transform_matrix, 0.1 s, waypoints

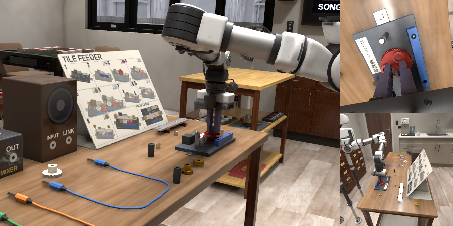R 591 -252 48, 0 0 -100, -97 23 0, 13. Base. Camera 275 961 373, 35 -91 -22, -93 -37 5
matrix: -0.229 -0.974 0.000 0.591 -0.974 0.229 0.002 -0.252 -0.001 0.001 -1.000 0.048; gripper: 0.013
base: 0.000 0.000 0.000

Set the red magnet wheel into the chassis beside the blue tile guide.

matrix: -0.228 -0.974 -0.001 0.591 -0.974 0.228 0.001 -0.252 -0.001 0.001 -1.000 0.046; gripper: 0.034
base: -0.001 0.000 0.000
